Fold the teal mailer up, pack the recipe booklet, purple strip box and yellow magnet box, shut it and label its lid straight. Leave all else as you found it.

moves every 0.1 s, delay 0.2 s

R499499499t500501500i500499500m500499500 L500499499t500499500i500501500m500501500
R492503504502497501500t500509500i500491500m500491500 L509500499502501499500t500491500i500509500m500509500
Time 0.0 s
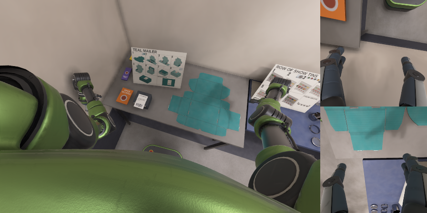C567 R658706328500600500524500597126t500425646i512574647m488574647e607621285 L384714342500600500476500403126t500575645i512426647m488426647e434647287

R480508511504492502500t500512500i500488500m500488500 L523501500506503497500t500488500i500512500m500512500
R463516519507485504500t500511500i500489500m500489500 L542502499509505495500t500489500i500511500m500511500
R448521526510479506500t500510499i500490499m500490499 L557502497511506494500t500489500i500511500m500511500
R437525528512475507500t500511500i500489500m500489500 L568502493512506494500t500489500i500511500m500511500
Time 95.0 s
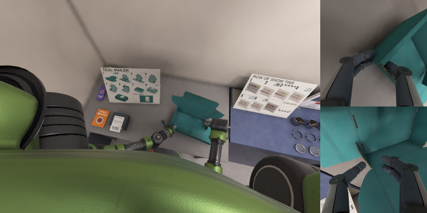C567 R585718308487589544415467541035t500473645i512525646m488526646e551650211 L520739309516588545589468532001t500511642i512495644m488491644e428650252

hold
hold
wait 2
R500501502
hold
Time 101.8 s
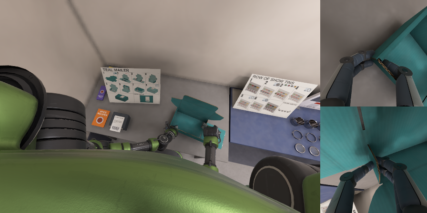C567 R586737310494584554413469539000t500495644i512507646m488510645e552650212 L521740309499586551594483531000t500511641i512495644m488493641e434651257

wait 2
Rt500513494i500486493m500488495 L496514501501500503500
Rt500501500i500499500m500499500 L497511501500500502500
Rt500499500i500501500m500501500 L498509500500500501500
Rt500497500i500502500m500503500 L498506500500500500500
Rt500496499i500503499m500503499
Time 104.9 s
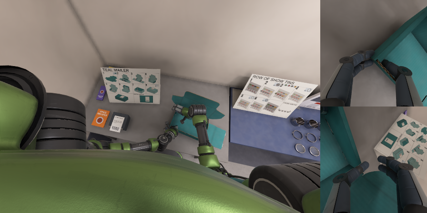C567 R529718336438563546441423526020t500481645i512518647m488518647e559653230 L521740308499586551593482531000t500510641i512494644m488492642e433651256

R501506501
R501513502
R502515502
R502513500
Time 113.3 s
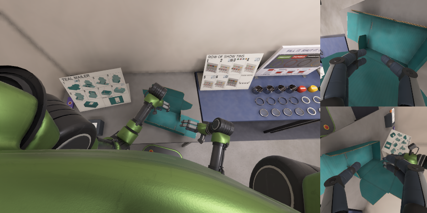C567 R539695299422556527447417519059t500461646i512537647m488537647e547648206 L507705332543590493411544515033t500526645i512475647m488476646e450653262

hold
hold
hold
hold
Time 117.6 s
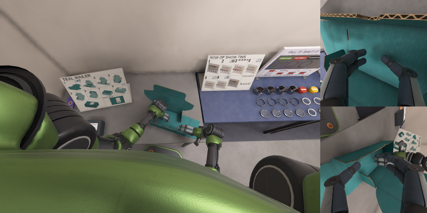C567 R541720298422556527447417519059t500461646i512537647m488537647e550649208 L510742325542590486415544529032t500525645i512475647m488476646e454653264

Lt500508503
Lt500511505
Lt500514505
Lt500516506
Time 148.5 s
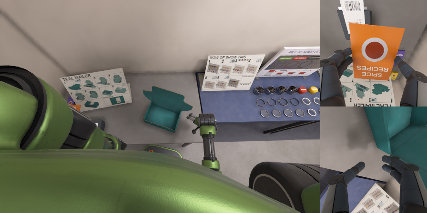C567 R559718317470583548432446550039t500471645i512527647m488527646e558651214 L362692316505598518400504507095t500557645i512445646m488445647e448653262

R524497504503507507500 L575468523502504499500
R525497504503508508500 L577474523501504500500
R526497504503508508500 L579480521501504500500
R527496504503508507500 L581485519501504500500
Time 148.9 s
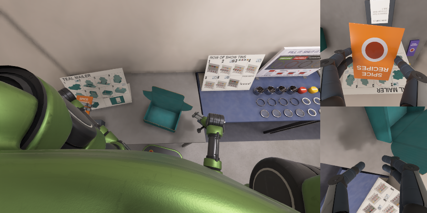C567 R567717319468578553441439553039t500471645i512527647m488527646e554651215 L387679325506598519401503512095t500557645i512445646m488445647e457653255

R526496504503508507500 L582491517502504499500
R525496504503508507500 L583496514501504499500
R524497504503508507500 L583501511501504499500
R524497504503508507500 L583505508501504500500
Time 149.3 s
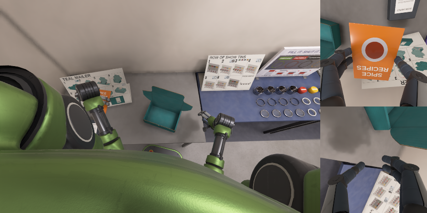C567 R576716321466573559453432556039t500471645i512527647m488527646e552651219 L415674332506598520402502517095t500557645i512445646m488445647e459651244

R527496505504509508500 L583509505501504500500
R529496505504509509500 L584513502502504499500
R523497504503507506500 L583518498502504499500
L582523495501504499500
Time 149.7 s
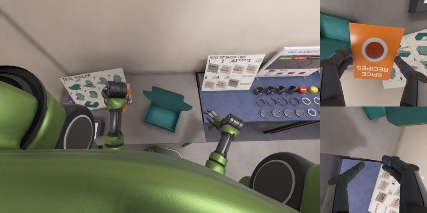C567 R585715323466567566465426557039t500471645i512527647m488527646e552652224 L445676335506598520402501522095t500557645i512445646m488445647e450650239

L579529492501504500500
L576534489501504500500
L572541486501504499500
R500499499 L567547484501504499500
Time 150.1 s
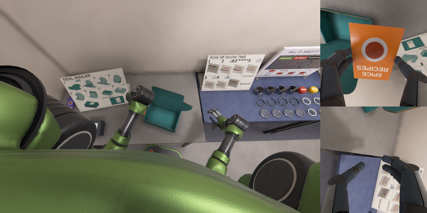C567 R590714324466564569471423557039t500471645i512527647m488527646e553652227 L473684333506597521404500526095t500557645i512445646m488445647e442651245

L559554483501504499500
L550559482501503500500
L539556484501503500500
L529546486
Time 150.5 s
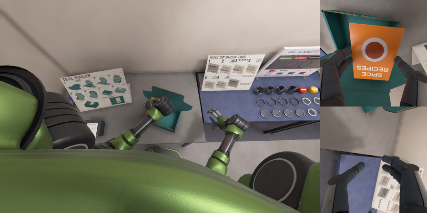C567 R590714324466564569471424558039t500471645i512527647m488527646e553652227 L496701328507597522405500531095t500557645i512445646m488445647e443652253

R499499499 L517529491501502499500
hold
hold
L500500499
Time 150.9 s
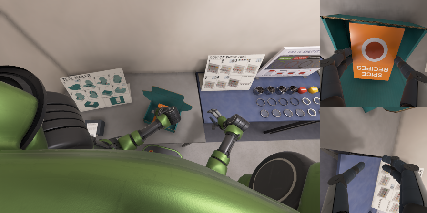C567 R590714324466564569471424558039t500471645i512527647m488527646e553652226 L505716324507597523406499533095t500557645i512445646m488445647e446653257

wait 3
R499499499
R498499499
hold
hold
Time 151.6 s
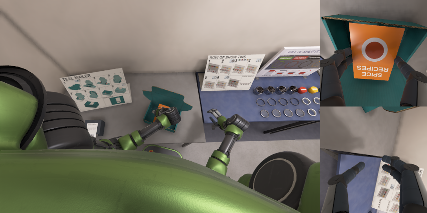C567 R590714324466564569471424558039t500471645i512527647m488527646e553652227 L506717324508597523406500533095t500557645i512445646m488445647e447653257

hold
L501507509498500501500
L503516517495500502500
L503526517492500503500
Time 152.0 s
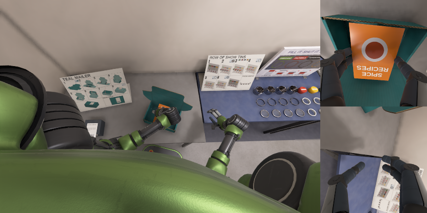C567 R589714324466564569471424558039t500471645i512527647m488527646e553652226 L506716324508597523406500533095t500557645i512445646m488445647e447653257

L502533510489500503500
L501537504488500504500
L500537501488500504500
L500532500490500504500
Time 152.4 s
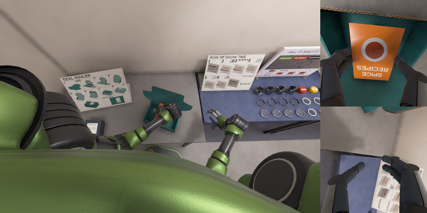C567 R589714324466564569471424558039t500471645i512527647m488527646e553652226 L507725329505599515406500533095t500557645i512445646m488445647e454653262

L499526500493500503500
L499521500496500501500
L499518499
L500517499
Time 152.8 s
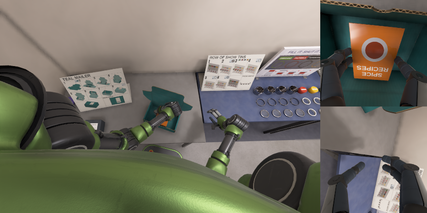C567 R589714324466564569471424558039t500471645i512527647m488527646e553652226 L507737329500600502406499533095t500557645i512445646m488445647e462652269

L499515499
L499510499
hold
L500501499
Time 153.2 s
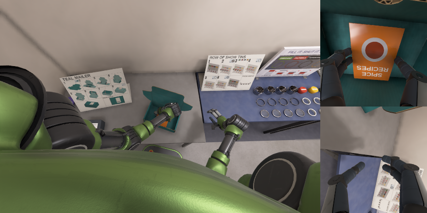C567 R589714324466564569471424557039t500471645i512527647m488527646e553652226 L507744329500600500406500533095t500557645i512445646m488445647e464651272

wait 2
Lt500486501i500511501m500510501
Lt500495500i500504500m500503500
Lt500501500i500499500m500499500
Lt500502500i500498500m500498500
Lt500503500i500497500m500497500
Lt500504500i500496500m500495500
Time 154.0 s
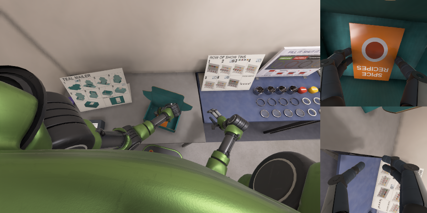C567 R589714324466564569471424557039t500471645i512527647m488527646e553652226 L507745329501600500406501533097t500558645i512444646m488444646e464651272

Lt500510500i500488500m500489500
Lt500508500i500488500m500488500
Lt500504500i500493500m500489499
Li500499500m500497500
Li500502500m500502500
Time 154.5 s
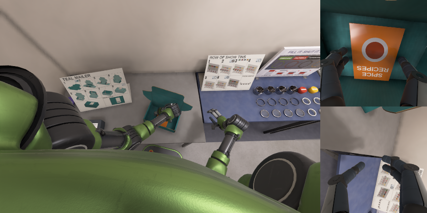C567 R589714324466564569471423557039t500471645i512527647m488527646e553652226 L507745329500600500406500534119t500568645i512432646m488432647e465651272

hold
hold
Lm500501500
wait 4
L498500500
hold
hold
hold
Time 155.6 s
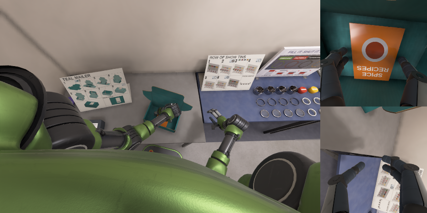C567 R589714324466564569471423557039t500471645i512527647m488527646e553652226 L507745329500600500406500534117t500567645i512433646m488433646e465651272

L499485499
L499470499502500500500
L499455499507500498500
L498449498513500496500
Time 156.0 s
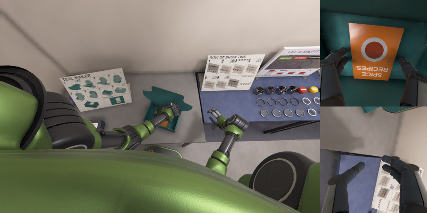C567 R589714324466564569471423557039t500471645i512527647m488527646e553652226 L506744329500600500406500534117t500567645i512433646m488433646e464651272

L494445499517499494500
L486445503517498494500
L469452512513495495500
L451460520508491497500
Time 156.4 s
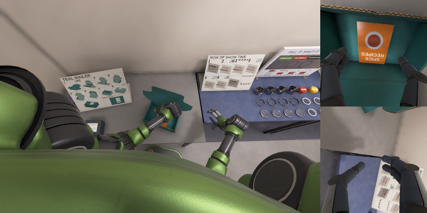C567 R589714324466564569471423557039t500471645i512527647m488527646e553652226 L506727329504599513406500533117t500567645i512433646m488433646e455653263

L436470523504489498500
L427476520503489499500
L423482515502490500500
L421485511502490500500
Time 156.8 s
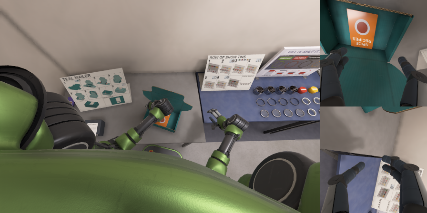C567 R589714324466564569471423557039t500471645i512527647m488527646e553652227 L492712335507597525403501525117t500567645i512433646m488433646e446653255

L421488507502490500500
L420490504503490500500
L420493500503491501500
L420494497502491501500
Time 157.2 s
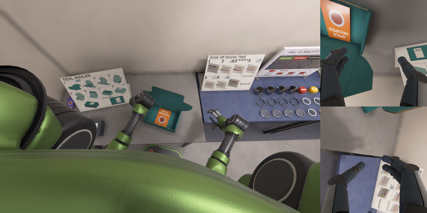C567 R589714324466564569471423557039t500471645i512527647m488527646e553652226 L465706340506596527401502514117t500567645i512433646m488433646e444651244

L420496494502491501500
L419497491502491500500
L420499487502491500500
L420500484502491500500
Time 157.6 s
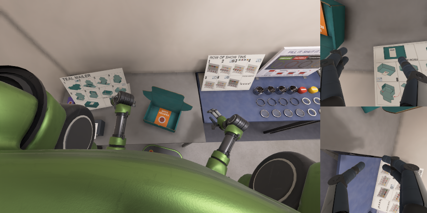C567 R589714324466564569471423557039t500471645i512527647m488527646e553652227 L437704340504595530400503503117t500567645i512433646m488433646e451650237

L421502481502491501500
L422504478502490501500
L423506475502490501500
L424507473502489500500
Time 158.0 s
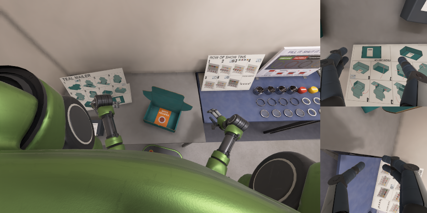C567 R589714324466564569471423557039t500471645i512527647m488527646e553652227 L410704335502595532400505493117t500567645i512433646m488433646e460650240

L425510470501489500500
L426513468501489500500
L430518466501488500500
L436521465502488500500
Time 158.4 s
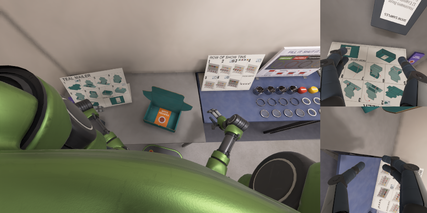C567 R589714324466564569471423557039t500471645i512527647m488527646e553652226 L383706327499594534402506481117t500567645i512433646m488433646e462652250

L448523466502489500500
L461522471501491500500
L478515480500494501500
L490507490500496501500
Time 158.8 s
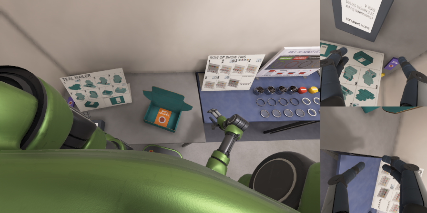C567 R590714324466564569471424557039t500471645i512527647m488527646e553652226 L361713315495593536405508468117t500567645i512433646m488433646e455653258

hold
hold
hold
B500501499
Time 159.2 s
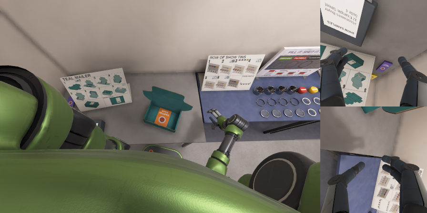C567 R590714324466564569471424557039t500471645i512527647m488527646e553652226 L355717310493593536407507463117t500567645i512433646m488433646e453653260

B497507493
B492519482
B486533470
R495497498 B482544460
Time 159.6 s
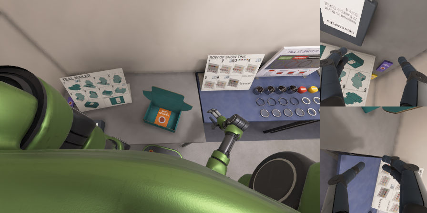C567 R589714324466564569471423558039t500471645i512527647m488527646e552652226 L355717310492593536407507463117t500567645i512433646m488433646e452653260

B479551453
R496498499500500500500 B478555449
B478555450
B480550454
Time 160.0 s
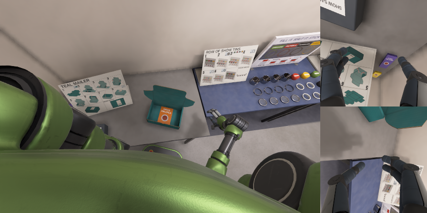C567 R588714324466564569471423557039t500471645i512527647m488527646e552652226 L354717310492593536408507463117t500567645i512433646m488433646e451653260

B483542461
B488531471
B493517483
hold
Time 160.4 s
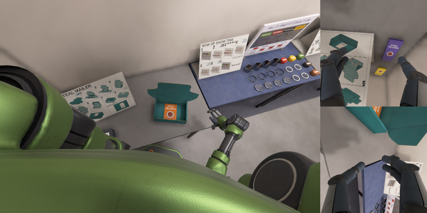C567 R591714324466564569471423557039t500471645i512527647m488527646e555652227 L356718311493593536408508463117t500567645i512433646m488433646e455653261

hold
hold
hold
hold
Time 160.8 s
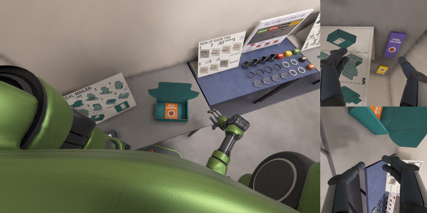C567 R591714324466564569471423558039t500471645i512527647m488527646e554652227 L356717310493593536407507463117t500567645i512433646m488433646e454653260

hold
hold
hold
hold
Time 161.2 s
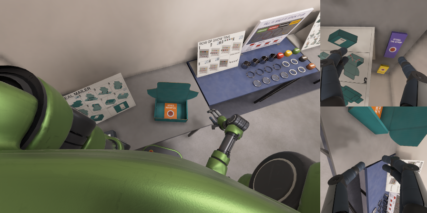C567 R590714324466564569471423558039t500471645i512527647m488527646e553652227 L355717310493593536408507463117t500567645i512433646m488433646e453653260

hold
hold
hold
L502484497495503504500t500496500i500504500m500504500
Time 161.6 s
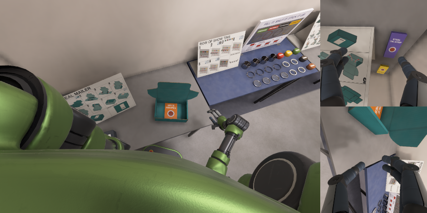C567 R589714324466564569471423558039t500471645i512527647m488527646e553652227 L355717310493593536408507463117t500567645i512433646m488433646e452653260

L504466496489506508500t500494500i500511500m500511500
L507445494483509512500i500506500m500505500
L509432491479509515500t500495500i500505500m500505500
L510423490478507516500t500499500
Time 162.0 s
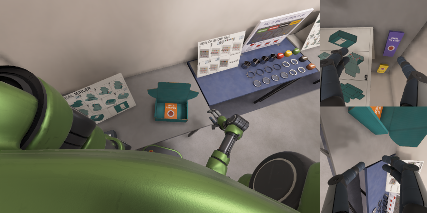C567 R590714324466564569471423558039t500471645i512527647m488527646e554652227 L356713310490594531406501465109t500564645i512437646m488437647e455653259

L508421490479503515500t500495501i500505501m500505501
L500424497483495509500t500497500i500502500m500502500
L491433503487488503500t500493501i500505501m500505501
L483452508493483495500t500499500i500500499m500500499
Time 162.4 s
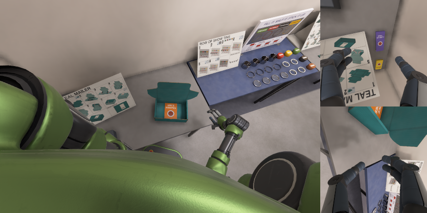C567 R589714324466564569471423558039t500471645i512527647m488527646e553652227 L358687306474596508406476477100t500560646i512442647m488442647e458653256

L481471508498482489500
L484485502502484486500i500499500m500499500
L491489492503487486500i500499500m500499500
L501490476504490486500
